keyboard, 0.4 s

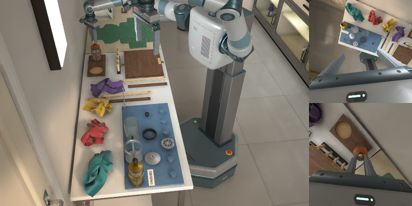R -458 1200 2036, 0 100 0, -70 0 71, 25. L -39 730 1197, 0 100 0, -56 0 83, 128. Base. Camera 1377, -1 67 74, 100 1 0

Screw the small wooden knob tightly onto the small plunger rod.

R> r4 q6 z11 L> a1
